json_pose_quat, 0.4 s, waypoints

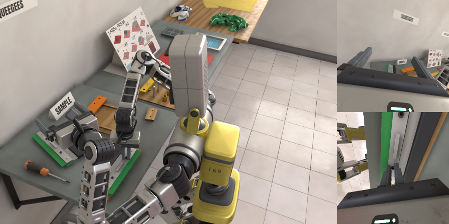R 291 43 898, 0 0 -100, 97 25 0, 10. L 398 259 1258, 86 -50 -7, -50 -87 2, 110. Base. Camera -77 853 1861, 19 -75 -63, -96 -29 5
{"right": {"position": [0.291, 0.043, 0.898], "rotation": [0.003, -0.611, -0.792, -0.001], "gripper": 0.010}, "left": {"position": [0.398, 0.259, 1.258], "rotation": [0.183, 0.708, -0.182, 0.657], "gripper": 0.110}, "base": [0.000, 0.000, 0.000]}

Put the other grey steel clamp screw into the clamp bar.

{"right": {"position": [0.292, 0.041, 0.898], "rotation": [0.001, -0.893, -0.450, -0.003], "gripper": 0.000}}
